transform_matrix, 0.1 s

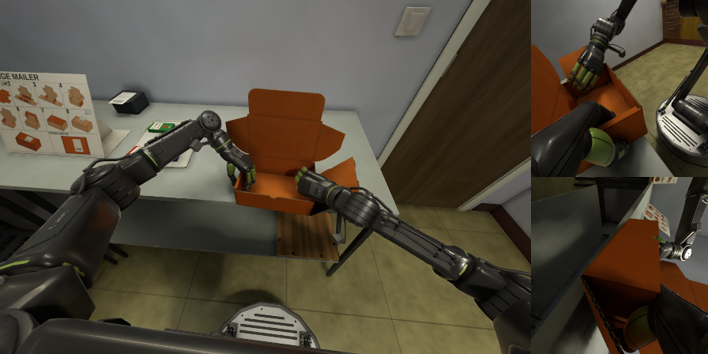R 519 -98 863, 84 -12 -54, 15 99 1, 24, tips 15 25 124, 21 65 125, 1 63 125, -13 61 121, -28 67 109. L 483 129 849, -30 1 -96, 15 99 -3, 5, tips 17 -39 123, 21 -59 125, 4 -58 125, -12 -58 121, -27 -57 109. Base. Head 6 49. Camera 101 8 1350, 66 7 -75, 10 -99 0
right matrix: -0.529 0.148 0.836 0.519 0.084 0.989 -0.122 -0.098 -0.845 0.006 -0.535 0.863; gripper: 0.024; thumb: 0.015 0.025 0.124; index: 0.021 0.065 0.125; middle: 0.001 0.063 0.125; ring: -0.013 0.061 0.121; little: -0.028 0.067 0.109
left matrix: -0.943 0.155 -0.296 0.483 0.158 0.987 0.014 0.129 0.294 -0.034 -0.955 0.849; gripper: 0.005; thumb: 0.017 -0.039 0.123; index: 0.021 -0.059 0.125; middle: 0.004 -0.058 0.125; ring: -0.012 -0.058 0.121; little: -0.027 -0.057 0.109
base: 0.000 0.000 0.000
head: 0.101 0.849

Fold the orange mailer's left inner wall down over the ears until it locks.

right matrix: -0.524 0.148 0.839 0.514 0.084 0.989 -0.121 -0.099 -0.848 0.007 -0.530 0.875; gripper: 0.030; thumb: 0.015 0.022 0.124; index: 0.021 0.067 0.125; middle: 0.003 0.066 0.125; ring: -0.013 0.067 0.121; little: -0.027 0.069 0.109
left matrix: -0.967 0.158 -0.202 0.483 0.162 0.987 -0.002 0.129 0.199 -0.035 -0.979 0.848; gripper: 0.000; thumb: 0.016 -0.045 0.121; index: 0.020 -0.054 0.124; middle: 0.004 -0.056 0.124; ring: -0.012 -0.057 0.121; little: -0.027 -0.056 0.109
